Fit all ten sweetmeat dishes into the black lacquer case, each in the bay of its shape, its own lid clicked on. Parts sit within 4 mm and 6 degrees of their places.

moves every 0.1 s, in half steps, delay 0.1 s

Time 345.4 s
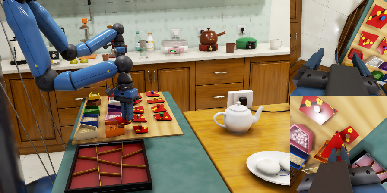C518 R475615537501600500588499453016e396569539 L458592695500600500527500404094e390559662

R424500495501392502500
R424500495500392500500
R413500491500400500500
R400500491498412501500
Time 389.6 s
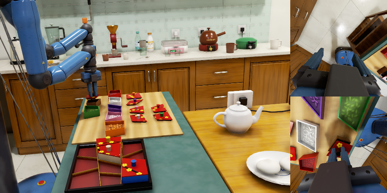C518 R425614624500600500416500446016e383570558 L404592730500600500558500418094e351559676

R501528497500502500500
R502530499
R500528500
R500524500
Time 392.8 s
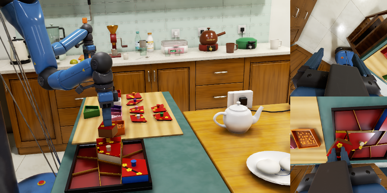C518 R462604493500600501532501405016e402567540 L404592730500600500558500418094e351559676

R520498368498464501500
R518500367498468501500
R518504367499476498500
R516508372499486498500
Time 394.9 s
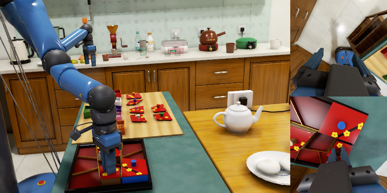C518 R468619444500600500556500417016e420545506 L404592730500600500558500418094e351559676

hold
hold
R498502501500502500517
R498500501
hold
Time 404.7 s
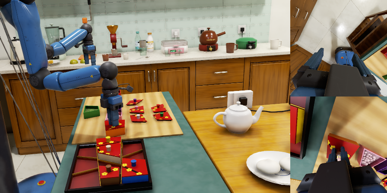C518 R462620535501600500436501577016e385570555 L404592730500600500558500418094e351559676

hold
hold
R498514501
R497500499
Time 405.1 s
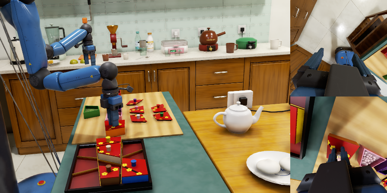C518 R462620535501600500436501577016e385570555 L404592730500600500558500418094e351559676

R497474495
R497446486501492502500
R493430459500462500500
R488434430500432500500
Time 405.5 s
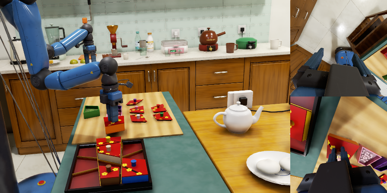C518 R461611531500600500426500568016e387570554 L405592730500600500558500418094e351559676

R488454421500416500500
R489476423500408500500
R490490425500404500500
R491496427498404501500
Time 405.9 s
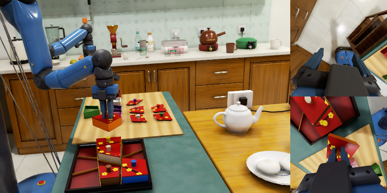C518 R459604514500600501400500506016e392570550 L404592729500600500558500418094e351559676

R489498427498404501500
R488498426500402500500
R487498424500400500500
R489498423499400498500
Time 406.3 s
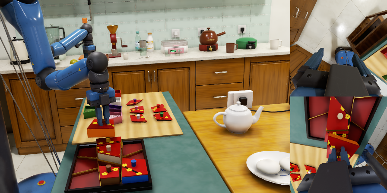C518 R456604497500600501423500437016e397568544 L404592730500600500558500418094e351559676

R489498423499400498500
R488498426498400501500
R488498426498398501500
R489498423498398501500
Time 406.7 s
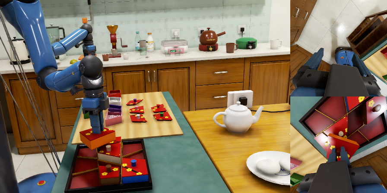C518 R454604480500600501489501401016e401566536 L404592729500600500558500418094e351559676

R488498419500398500500
R487500409500402500500
R484504394499412498500
R484508399497440499500
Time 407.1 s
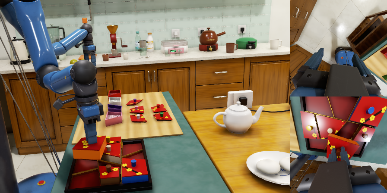C518 R451605460500600501558501418016e405561523 L404592730500600500558500418094e351559676

R488514417497474499500
R493512445
R497508470
R498504487498500501500
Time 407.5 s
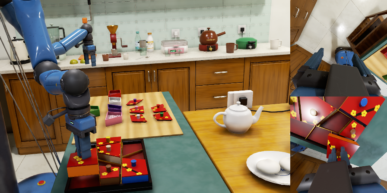C518 R449608446500600500567500425016e408556514 L404592729500600500558500418094e351559676

hold
R500498500
hold
hold
R498516501
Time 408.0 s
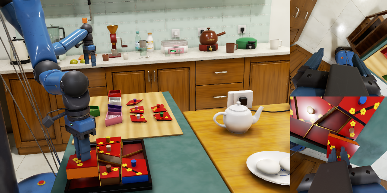C518 R449608446500600500567500426016e408556514 L404592729500600500558500418094e351559676

R499534503
R499540503
R500536500
R500530500
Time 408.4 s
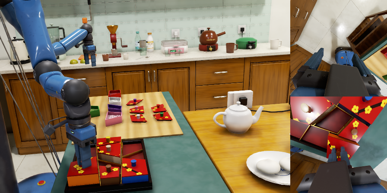C518 R449616446500600500567500426016e408556514 L404592729500600500558500418094e351559676

R500522500
R498510501
hold
hold
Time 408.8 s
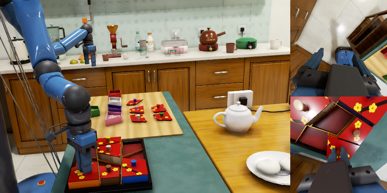C518 R449619446500600500567500426016e408556514 L404592730500600500558500418094e351559676

hold
R500502500500500500518
R500500500
hold
R500498500
R500496500
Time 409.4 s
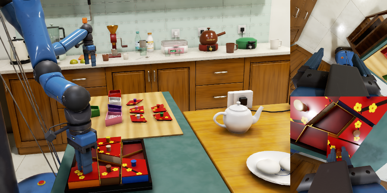C518 R449619446500600500567500426034e408556514 L404592730500600500558500418094e351559676

R500490500
R499470503
R502454508
R505458529
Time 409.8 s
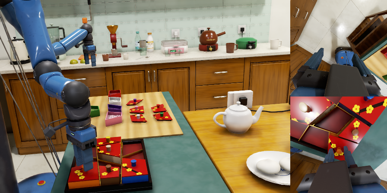C518 R449613447500600500567500426034e407556515 L404592729500600500558500418094e351559676

R509470556500502500500
R515486586500506500500
R521496612502510499500
R523500625503518501500
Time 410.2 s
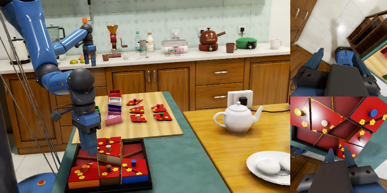C518 R452609461500600500564500424034e405561523 L404592729500600500558500418094e351559676

R521500625501524502500
R522500627500528500500
R524500626502532499500
R524502626502536499500
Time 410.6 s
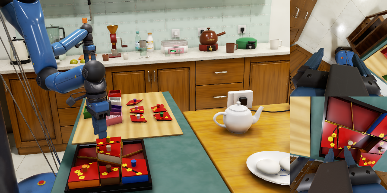C518 R457609493500600500546500411034e398568543 L404592730500600500558500418094e351559676

R523502625502536499500
R524500626502534499500
R524500626502534499500
R522500627502536499500
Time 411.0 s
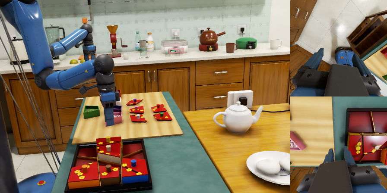C518 R461609517500600499524499403034e392570550 L404592730500600500558500418094e351559676

R524500626502536499500
R524502626503534501500
R524502628503534501500
R524500628502536499500
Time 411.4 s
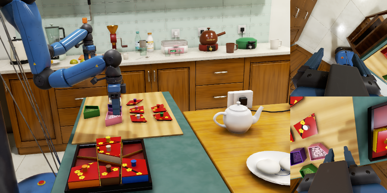C518 R466609549499600499495499400034e390570555 L404592730500600500558500418094e351559676

R524500628502536499500
R524500626502534499500
R524500626502534499500
R524500628502534499500
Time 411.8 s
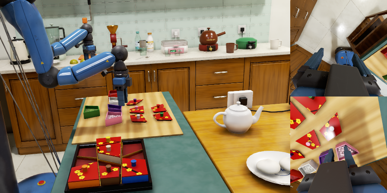C518 R471609576500600499469499405034e396569559 L404592730500600500558500418094e351559676

R527500629502534499500
R527500629503530501500
R524504628503524501500
R524516626502518499500
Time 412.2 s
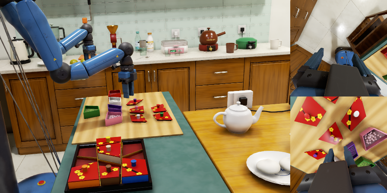C518 R476609604499600499449499414034e407566569 L404592730500600500558500418094e351559676

R523526620502512499500
R519530600502506499500
R514528575
R509520547
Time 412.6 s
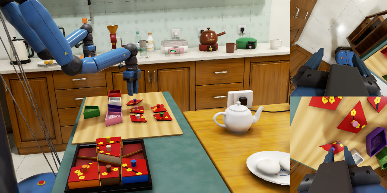C518 R480616626500600499444499417034e415561580 L404592730500600500558500418094e351559676

R505512524
R503506510
hold
hold
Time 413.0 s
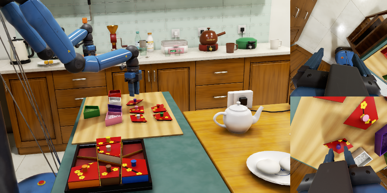C518 R480617629500600500444500417034e416560582 L404592730500600500558500418094e351559676

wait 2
R500520500
R500540500
R500542500
R503534501500500500466
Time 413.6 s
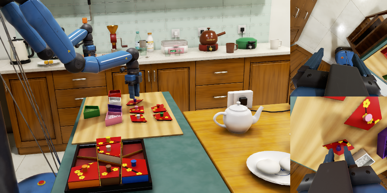C518 R480622629500600500444500417034e416560582 L404592730500600500558500418094e351559676

R500520500
hold
hold
hold
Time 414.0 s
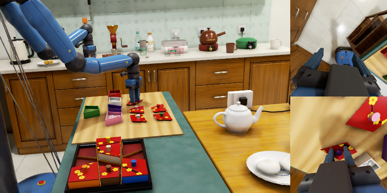C518 R481627630500600500444500417018e417559582 L404592730500600500558500418094e351559676

R500500500
R500498500
R498482496
R493468490500494500500
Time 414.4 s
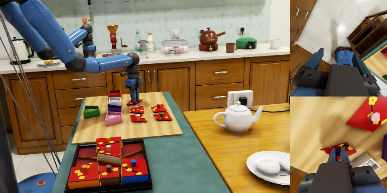C518 R481626629500600500444500417016e417559582 L404592730500600500558500418094e351559676

R481460474500464500500
R467458456500430500500
R459468447500408500500
R459480447500396500500
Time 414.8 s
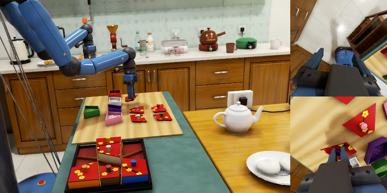C518 R474617621500600501487501401016e409564575 L404592730500600500558500418094e351559676

R459486447498392501500
R458490445498392501500
R456494441498394501500
R455496440500404500500
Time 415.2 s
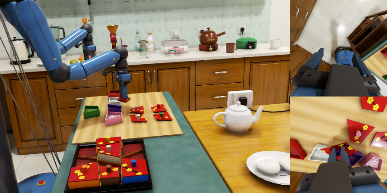C518 R465615609500600500564500423016e398568567 L404592730500600500558500418094e351559676

R455496440500440500500
R459498447500476500500
R471498463
R483500479498500501500
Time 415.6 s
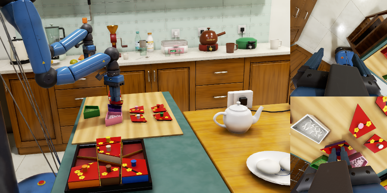C518 R456614597500600501582501443016e388570559 L404592729500600500558500418094e351559676

R494500492
hold
R500500500
hold
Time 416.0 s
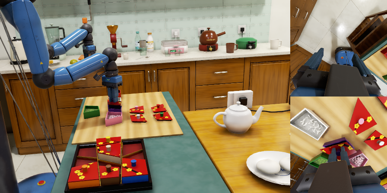C518 R456614596500600500582500443016e387570559 L404592730500600500558500418094e351559676

hold
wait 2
R500514500
R500528500
R500532500
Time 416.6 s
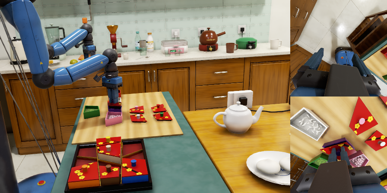C518 R456617596500600500582500443016e386570559 L404592730500600500558500418094e351559676

R500528500
R500524500
R500528500
R500528500
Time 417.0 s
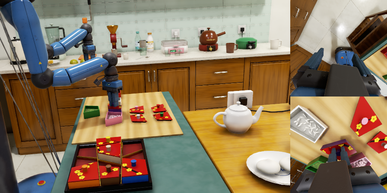C518 R456620596501600500582500443016e386570559 L404592729500600500558500418094e351559676

hold
hold
hold
hold
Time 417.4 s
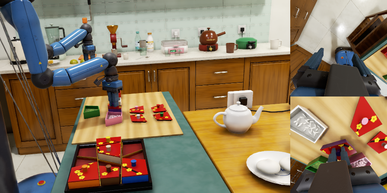C518 R456620596500600500582500443016e386570559 L404592729500600500558500418094e351559676

R500514500
R501500497
R500474491
R501448479
R502436445
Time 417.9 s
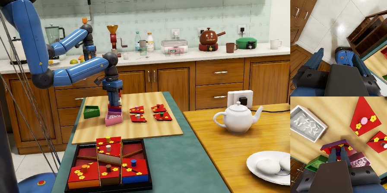C518 R456617595500600500582500443016e386571558 L405592730500600500558500418094e351559676

R505438409500498500500
R507456386
R508474374
R509488371497498499500
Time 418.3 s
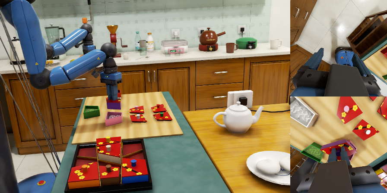C518 R457606578500600501583501444016e384570557 L404592730500600500558500418094e351559676

R508494369
R508498369
R508498369498498501500
R508500369
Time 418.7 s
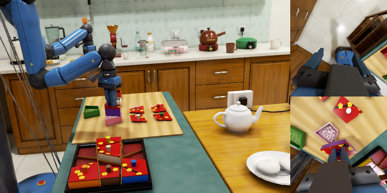C518 R459604546500600501583501445016e385570555 L404592730500600500558500418094e351559676

R510500369497498499500
R510500369
R507500368
R507500368498498501500
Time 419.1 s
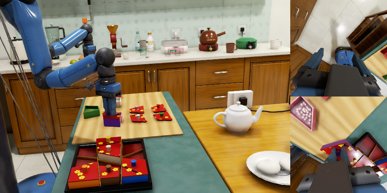C518 R461604518500600501584500446016e394569549 L404592730500600500558500418094e351559676

R510498369
R510498369
R510500369497498499500
R509500371
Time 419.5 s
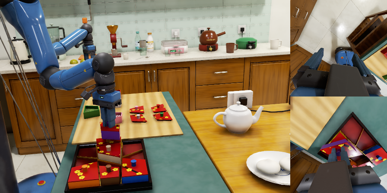C518 R463604489500600501585501447016e405565536 L404592730500600500558500418094e351559676

R507498377
R507504401
R506510430
R503514461
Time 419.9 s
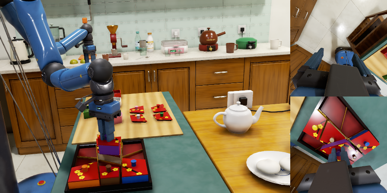C518 R465605465500600501585500447016e412558522 L404592729500600500558500418094e351559676

R501514484
R500510496
R500502500500500500500
hold
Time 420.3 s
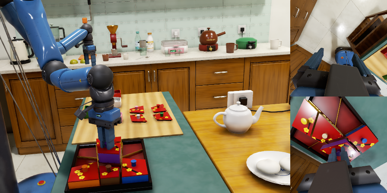C518 R465608462500600500585500447016e413558521 L404592730500600500558500418094e351559676

hold
hold
R498518501
R498536501
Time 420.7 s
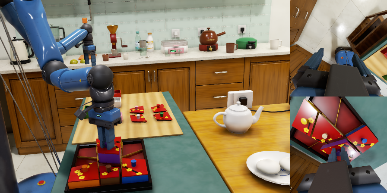C518 R466608462500600500585500447016e413557521 L404592729500600500558500418094e351559676

R498540501
R498536501
R498530501
R500522500
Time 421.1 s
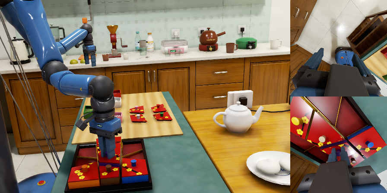C518 R465617462500600500585500447016e412558522 L404592729500600500558500418094e351559676

R500510500
hold
hold
R500502500500500500518
R500500500
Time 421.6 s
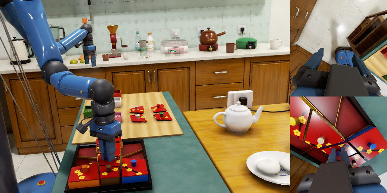C518 R465619462500600500585500447016e412558522 L404592730500600500558500418094e351559676

hold
R500498500
R500496500
R500490500
R500474504
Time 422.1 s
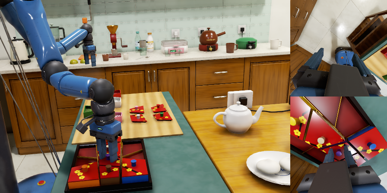C518 R465619462500600500585500447034e412558522 L404592730500600500558500418094e351559676

R501460515
R507462550500504500500
R513472587500512500500
R517486612501526502500
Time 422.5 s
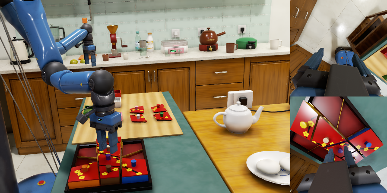C518 R466612467500600500584500446034e411560525 L404592729500600500558500418094e351559676

R518496625501540502500
R519500631500550500500
R517500632502558499500
R517500632502560499500
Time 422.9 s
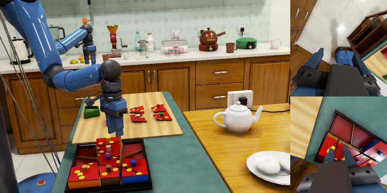C518 R470610497500600499562499422034e404567542 L404592730500600500558500418094e351559676

R517500632502560499500
R519502631502562499500
R519502631502562499500
R519500631503560501500
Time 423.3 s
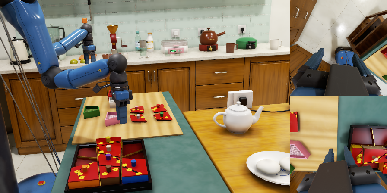C518 R473610522500600499526499403034e400568549 L404592730500600500558500418094e351559676

R519500631503562501500
R517500632502562499500
R518500633502560499500
R520502633502558499500
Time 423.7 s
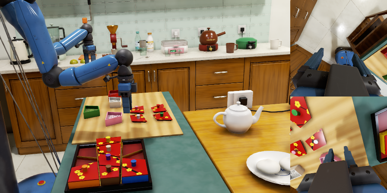C518 R477610555500600499474499403034e400569557 L404592729500600500558500418094e351559676

R519506631502554499500
R519514631503542501500
R518524625503530501500
R515528604502516499500
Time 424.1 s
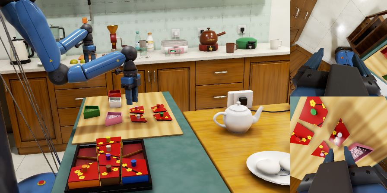C518 R481612583500600500442499419034e406567564 L404592730500600500558500418094e351559676

R512526581
R509520551
R504512527
R501504511
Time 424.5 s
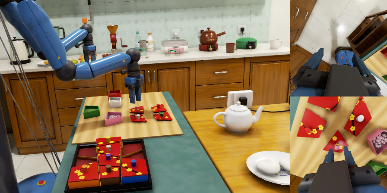C518 R483617598500600500438500421034e410565568 L404592730500600500558500418094e351559676

hold
R500500500
hold
hold
R500520500
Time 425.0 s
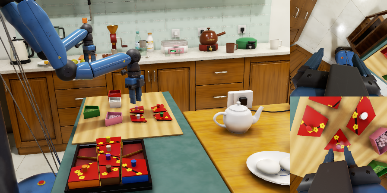C518 R483617599500600500438500421034e410565568 L404592730500600500558500418094e351559676

R502540499
R500544500
R500536500500502500466
R500520500
